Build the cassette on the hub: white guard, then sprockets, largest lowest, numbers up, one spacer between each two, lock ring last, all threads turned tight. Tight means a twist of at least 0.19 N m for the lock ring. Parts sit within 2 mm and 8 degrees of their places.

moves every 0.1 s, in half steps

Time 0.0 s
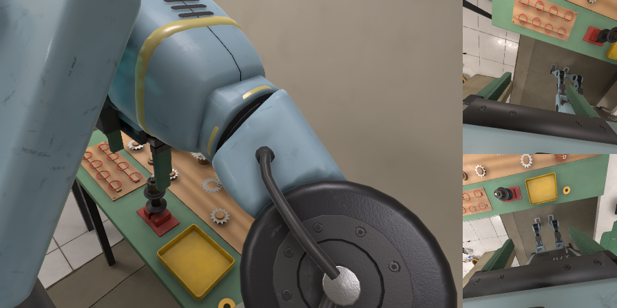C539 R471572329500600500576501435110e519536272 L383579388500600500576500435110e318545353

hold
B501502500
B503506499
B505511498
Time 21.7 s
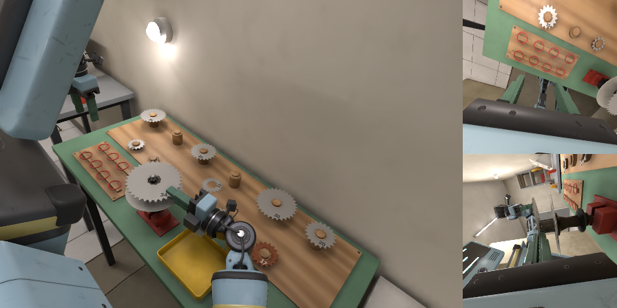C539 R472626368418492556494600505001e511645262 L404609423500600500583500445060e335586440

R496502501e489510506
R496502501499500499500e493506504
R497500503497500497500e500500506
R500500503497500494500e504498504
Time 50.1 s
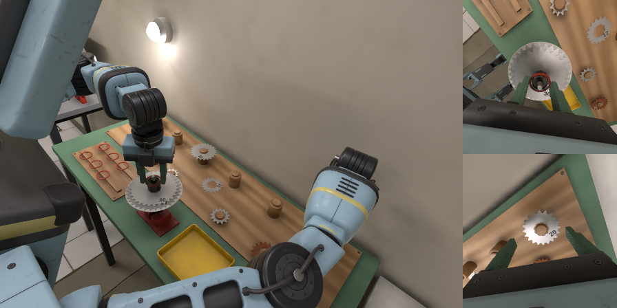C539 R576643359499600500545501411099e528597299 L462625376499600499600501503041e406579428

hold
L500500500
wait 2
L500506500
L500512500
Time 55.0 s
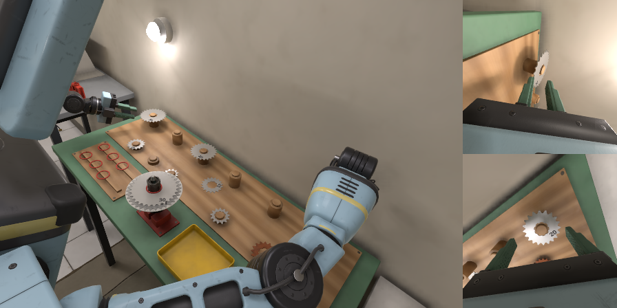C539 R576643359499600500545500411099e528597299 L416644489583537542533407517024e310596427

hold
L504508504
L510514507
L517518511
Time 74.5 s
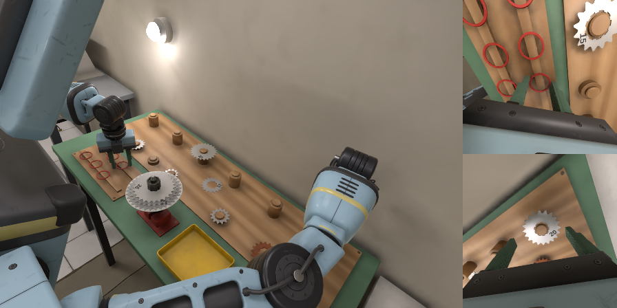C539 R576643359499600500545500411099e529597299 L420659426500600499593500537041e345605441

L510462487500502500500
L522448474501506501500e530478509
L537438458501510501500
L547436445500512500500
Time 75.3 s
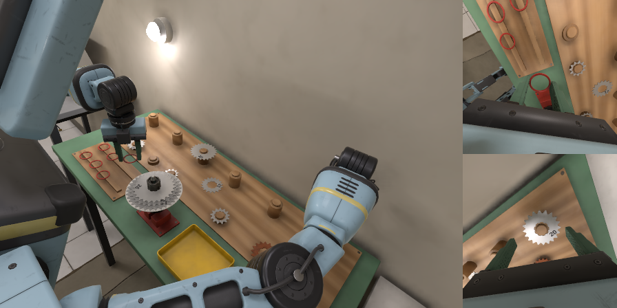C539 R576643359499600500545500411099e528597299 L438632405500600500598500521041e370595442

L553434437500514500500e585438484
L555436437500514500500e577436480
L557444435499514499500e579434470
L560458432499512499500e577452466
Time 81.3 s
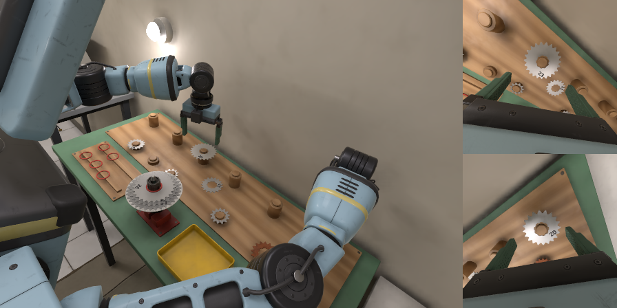C539 R576643359500600500545500411099e529597299 L487633438500600499594500465110e411585425

L521556548503512500500
L512548522503508500500
L506534506501504499500
L503518500501502499500
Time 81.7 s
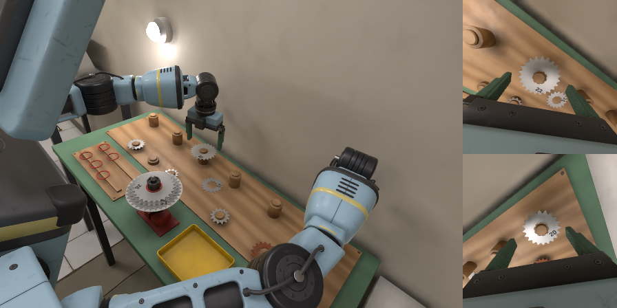C539 R576643359500600500545500411099e529597299 L490642442500600499592500460110e416590421

hold
hold
hold
L499510499
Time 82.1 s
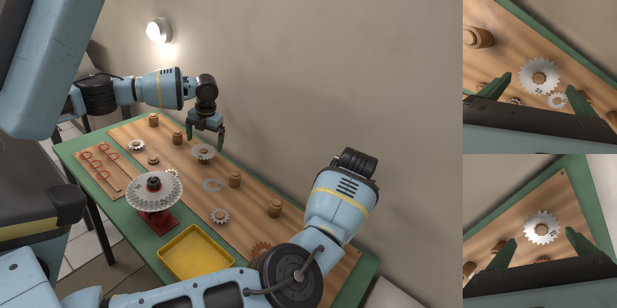C539 R576643359499600500545500411099e529597299 L490642442500600500592500460110e416590421

L497522497
L497530497
L499530496
L500526497
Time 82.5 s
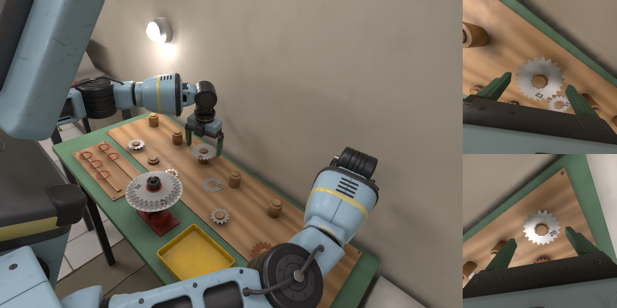C539 R576643359499600500545500411099e529597299 L489649441500600500592500460110e415593422

L500518500
hold
hold
L500500500500500500492
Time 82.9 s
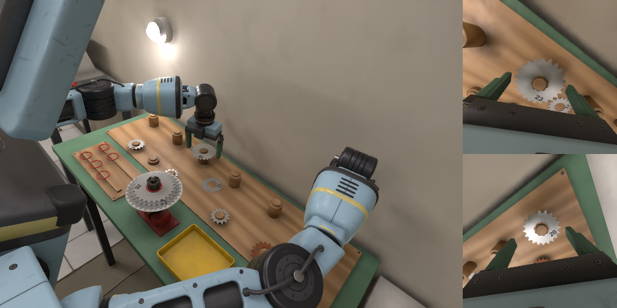C539 R576643359499600500545500411099e529597299 L489650442500600500592500460110e415595422

hold
hold
hold
L500500500500500500481
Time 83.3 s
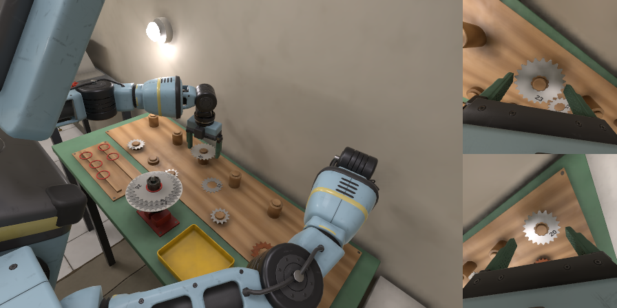C539 R576643359499600500545500411099e529597299 L489650442500600500592500460097e415595422

hold
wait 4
L500498500
L500492500
L499480496
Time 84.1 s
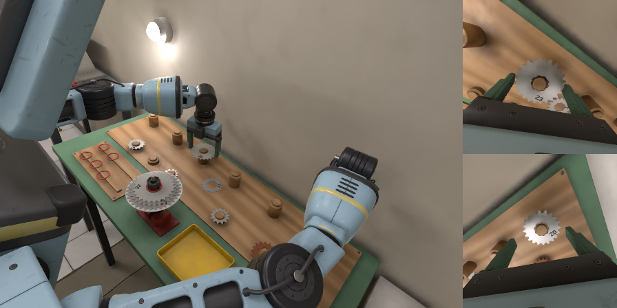C539 R576643359499600500545500411099e529597299 L489650442500600500592500460096e415594422

L493464482500498500500e485476513
L485450463
L476444441500496500500
L469444423497494500500
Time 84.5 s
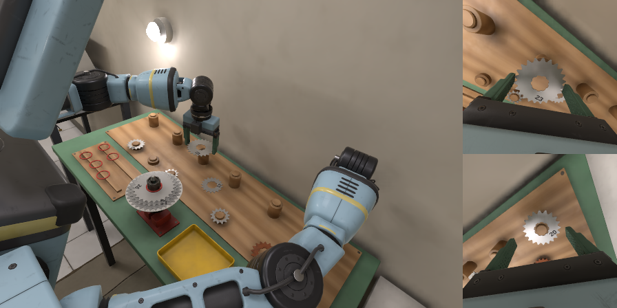C539 R576643359499600500545500411099e528597299 L486640434500600500593500462096e410589426

L465444416497492500500
L465444416499492501500
L464442413499494501500e479470510
L464444413499494501500e487466504
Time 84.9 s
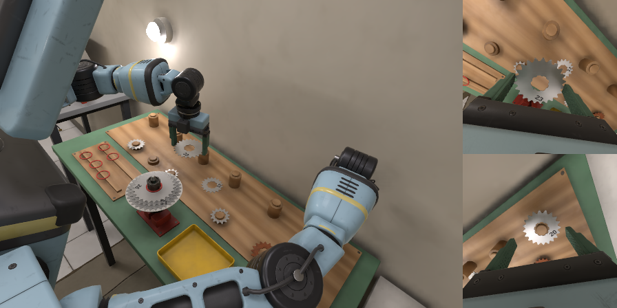C539 R576643359499600500545501411099e528597299 L478628416500600500594500467096e403584430

L464444410499494501500
L464450410499492501500
L463466406497492500500
L461482405499494501500
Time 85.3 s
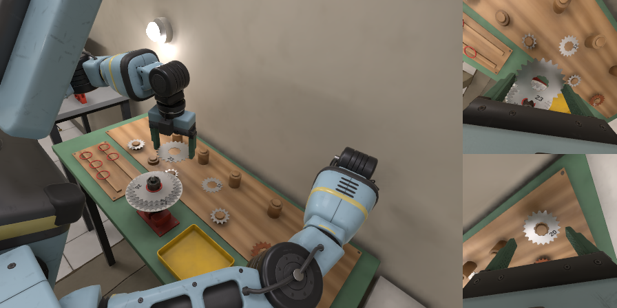C539 R576643359499600500545500411099e528597299 L471618399500600501596500472096e403579430

L461494405499494501500e511486491
L464504410
L472514431497496500500
L484520459
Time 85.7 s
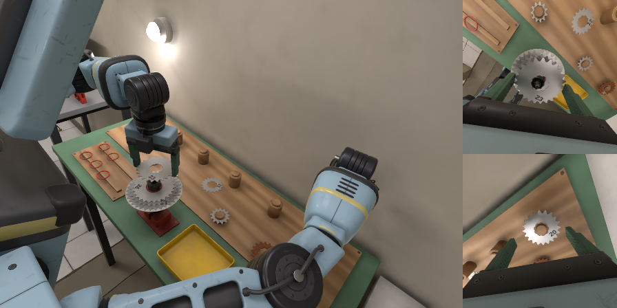C539 R576643359499600500545501411099e528597299 L462618378500600500597500476096e405578428

L494522480
L498518493
hold
L500502500
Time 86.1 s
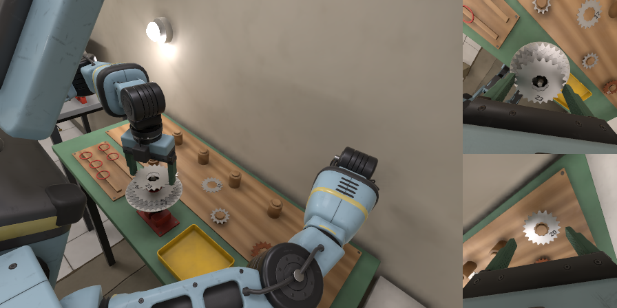C539 R576643359499600500545500411099e528597299 L462622376500600500597500476096e406580428

hold
hold
L499506501501498493500
L497510500501498487500
L497510500498498490500
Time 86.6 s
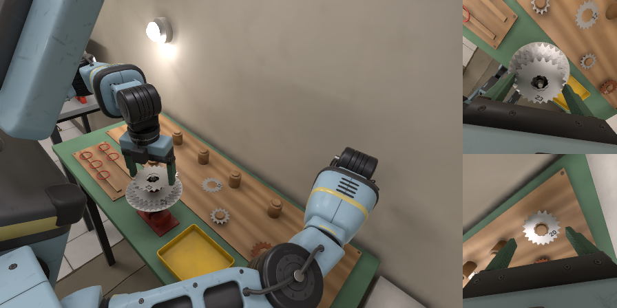C539 R576643359499600500545500411099e528597299 L461623376505600500597495477096e404581429

L500510500499500496500
hold
L504504499
L504502499501500501500
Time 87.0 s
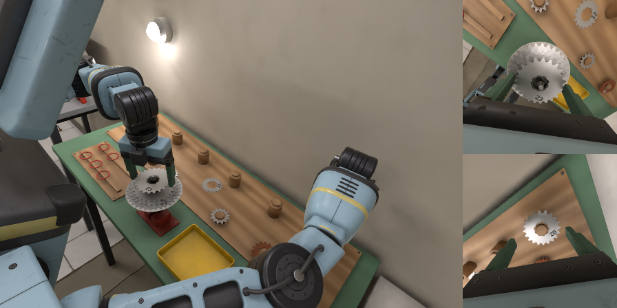C539 R576643359499600500545500411099e528597299 L462625376507600499597493477096e404582430

L504502499501500504500
L501500499501500504500
L501500499500500503500
L501502501
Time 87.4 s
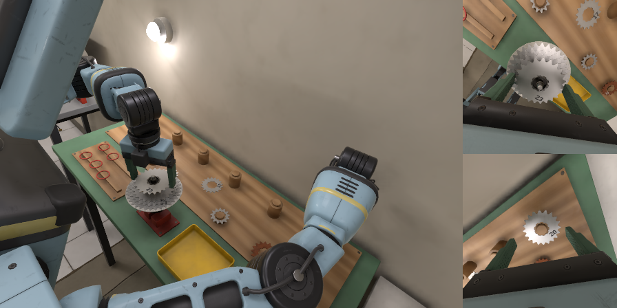C539 R576643359499600500545500411099e528597299 L462625376504600501597497477096e405582429

hold
L499502504
L496504501
L497504497
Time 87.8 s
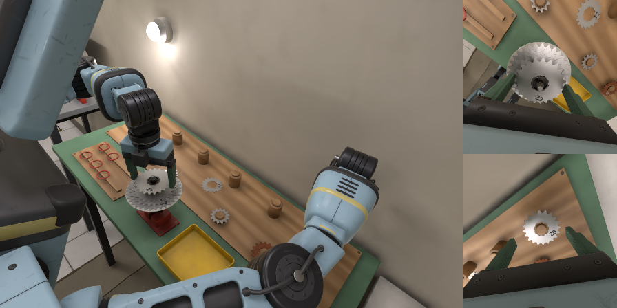C539 R576643359499600500545501411099e528597299 L462626376504600500597496477096e405582429

hold
L501502499
L504502499500500503500
L503500503
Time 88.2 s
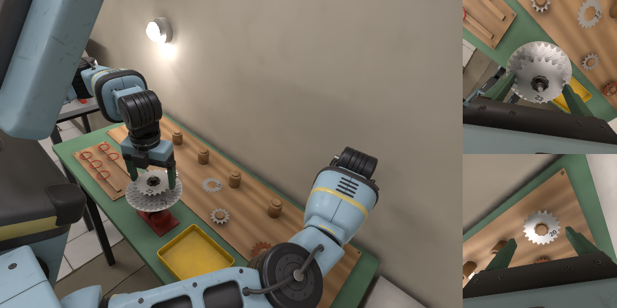C539 R576643359500600500545500411099e528597299 L462626376503600500597497477096e405582429

L501500504500500503500
L499502501501500504500
L500504500
L500504500501500501500
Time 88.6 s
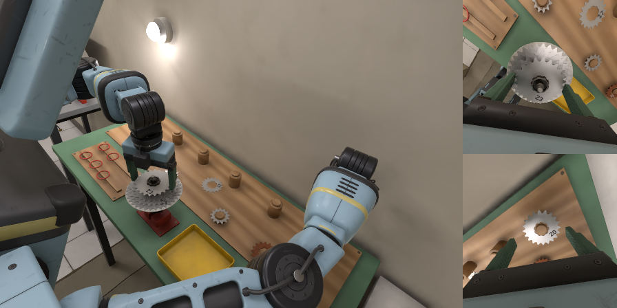C539 R576643359499600500545500411099e528597299 L462627376500600501597500477096e406582428

hold
hold
hold
L500504500
L500510500
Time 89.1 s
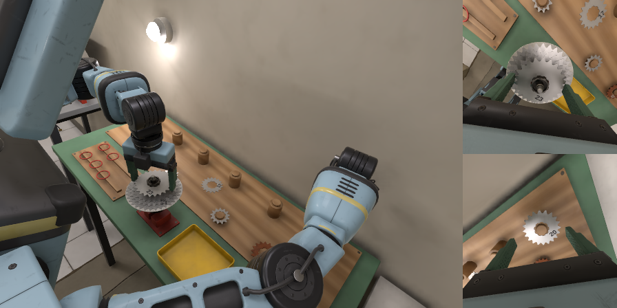C539 R576643359499600500545500411099e528597299 L462627376500600501597500477096e406583428

L500514500
L499512499
L499508499
L500502500500500500511
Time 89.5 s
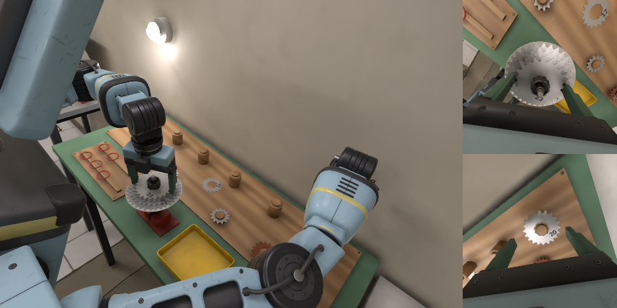C539 R576643359499600500545500411099e528597299 L462630376500600501597500477096e406584428

hold
L500500500
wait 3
L500498500
L500488500
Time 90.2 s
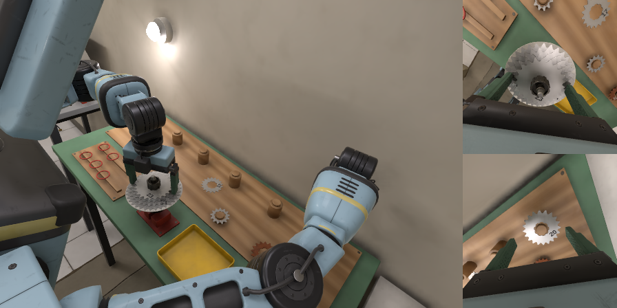C539 R576643359499600500545500411099e528597299 L462630376500600501597500477107e406584428

L499474501
L496454504500498500500
L489442509500494500500
L466452523500488500500
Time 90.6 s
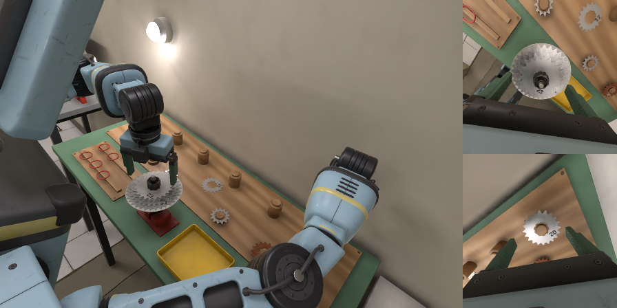C539 R576643359499600500545500411099e528597299 L460621377500600501598500479107e405579428

L443474539500482500500
L425492552499476501500e419494541
L416506555499474501460
L418524554500476500460
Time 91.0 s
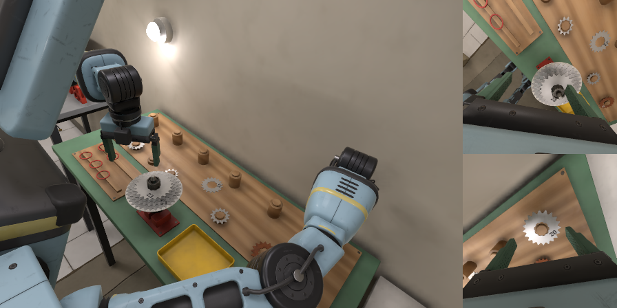C539 R576643359499600500545500411099e529597299 L445618387500600501600500495102e389578437

L422540552500476500460
L425550552499476501465
L427554549499478501500
L425556549499478501500
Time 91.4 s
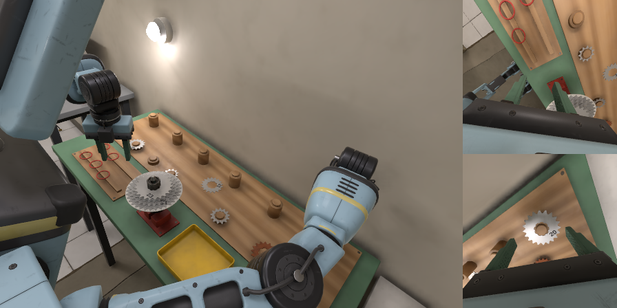C539 R576643359499600500545501411099e529597299 L429628399500600500599500513052e367586443

L425556549500478500500
L429556548500478500500
L432558545500480500500e398520485
L447562535500482500500e419516483
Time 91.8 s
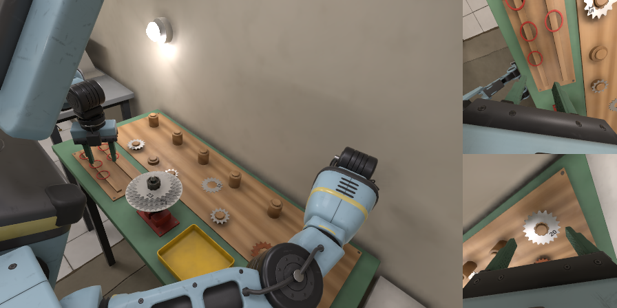C539 R576643359499600500545501411099e529597299 L413641410500600500596500529052e343592442

L466562523500486500500
L485550510500490500500
L494534503
L500516500500498500500
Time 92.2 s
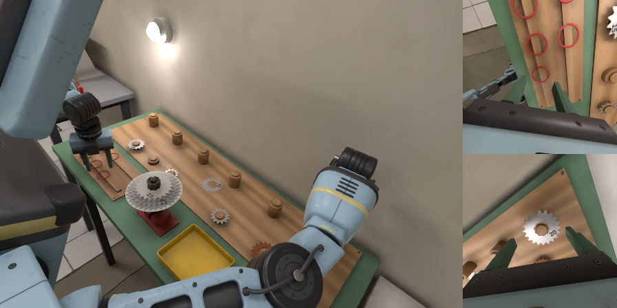C539 R576643359499600500545500411099e528597299 L408652413500600500593500536052e336596440

hold
hold
hold
L501510501
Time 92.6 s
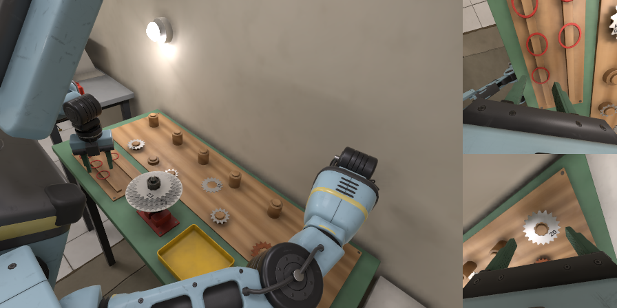C539 R576643359499600500545500411099e528597299 L409653413500600500593500537052e336596440

L500522503
L500528503
L500528503
L500524500
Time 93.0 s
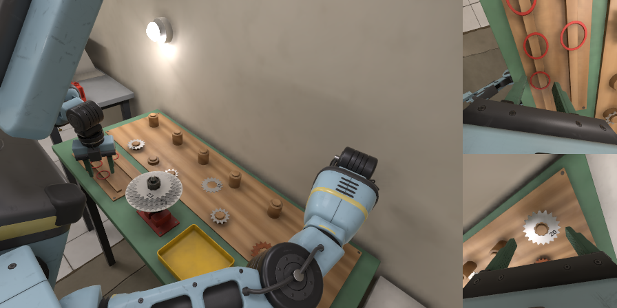C539 R576643359499600500545500411099e528597299 L409659413500600500593500537052e336598440

L500516500
L500508500
hold
hold
L500500500500500500495
